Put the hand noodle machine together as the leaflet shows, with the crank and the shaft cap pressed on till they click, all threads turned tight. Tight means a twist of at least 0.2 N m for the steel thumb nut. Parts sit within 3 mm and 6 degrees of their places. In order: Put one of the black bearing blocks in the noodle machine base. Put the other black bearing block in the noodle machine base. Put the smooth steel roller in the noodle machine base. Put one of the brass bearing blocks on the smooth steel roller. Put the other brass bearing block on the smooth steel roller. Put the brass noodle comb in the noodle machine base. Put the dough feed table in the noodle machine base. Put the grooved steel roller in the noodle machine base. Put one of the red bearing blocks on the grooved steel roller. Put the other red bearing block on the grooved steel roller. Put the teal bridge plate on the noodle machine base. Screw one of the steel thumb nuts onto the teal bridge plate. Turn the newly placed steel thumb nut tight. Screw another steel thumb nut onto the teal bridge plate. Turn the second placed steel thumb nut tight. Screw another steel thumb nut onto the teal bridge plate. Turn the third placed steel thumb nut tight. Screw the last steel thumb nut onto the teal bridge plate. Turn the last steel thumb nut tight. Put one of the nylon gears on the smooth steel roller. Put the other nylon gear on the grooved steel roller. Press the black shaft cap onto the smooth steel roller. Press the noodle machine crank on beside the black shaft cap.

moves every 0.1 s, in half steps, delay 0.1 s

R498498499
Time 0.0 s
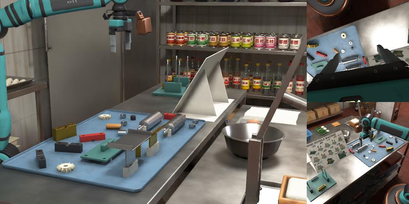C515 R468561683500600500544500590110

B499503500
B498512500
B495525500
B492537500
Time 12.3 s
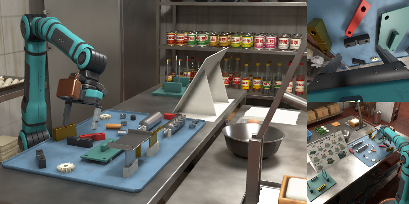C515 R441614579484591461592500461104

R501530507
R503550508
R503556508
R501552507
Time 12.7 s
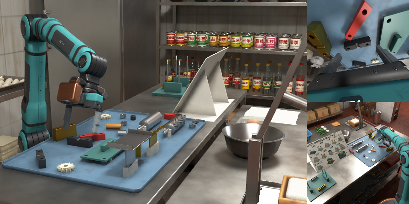C515 R441618579484591461592500462104

R500542504
R498524504
hold
hold
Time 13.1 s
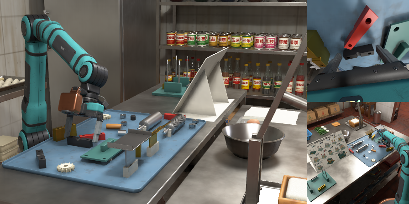C515 R441626580484591461592500462104

R499498502500502500460
R499496502500502500460
R501496503500500500460
R499496502500500500490
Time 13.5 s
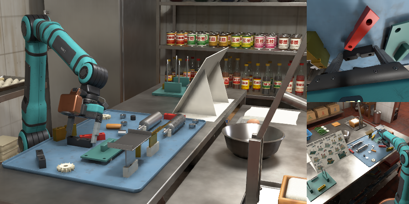C515 R441626580484591461592500461090

R499496502500500500490
R499496502500500500490
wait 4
R500476504
R501454507500498500500
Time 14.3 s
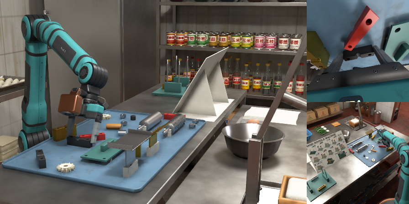C515 R441626580484591461592500461089

R509422525504490502500
R520406549508480506500
R537412585515464510500
R552430617522450514500
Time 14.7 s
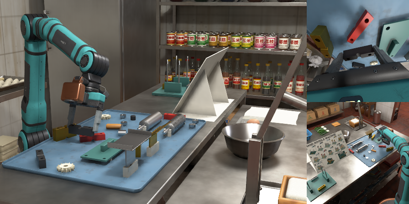C515 R443615584485591463595503468089

R561448640526438516500
R568458652528432515500
R568464657529430513500
R569466658528430512500
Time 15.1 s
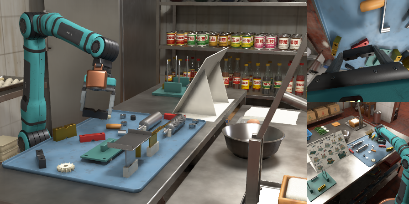C515 R453607606488595470599514502089

R569466658528430510500
R569464658528428508500
R569466658527428505500
R569464658525426504500
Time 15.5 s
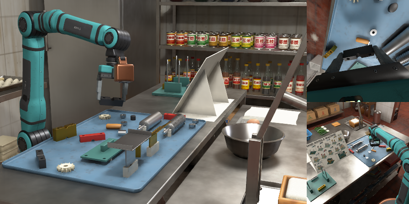C515 R464602631491598481589516542089

R568464659526426502500
R569464658525426499500
R569466658524426497500
R569466658522426496500
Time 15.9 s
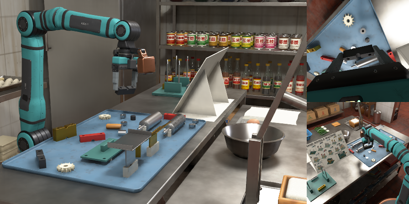C515 R476596656495599491564510576089

R569466658523426494500
R569464658522426493500
R569464658521426490500
R569464658520426488500
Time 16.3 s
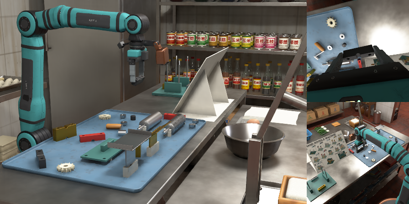C515 R487591681499600501527499596089

R569464658521428486500
R568464657519428485500
R568464657518428482500
R568464657516426481500
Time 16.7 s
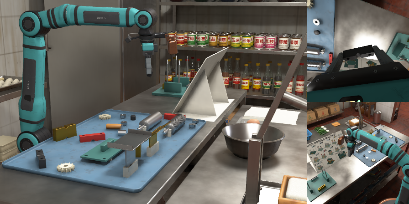C515 R498585706504599512486489598089

R569464658517426480500
R570464656516428477500
R570462656516428474500
R568462655514430473500
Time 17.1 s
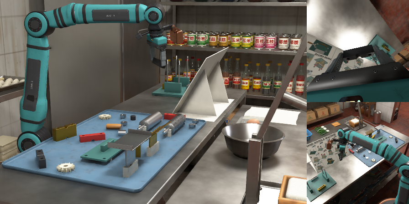C515 R510580731508597522446485583089

R568462657515430472500
R568464655513430471500
R565470649512434468500
R561484635511440470500
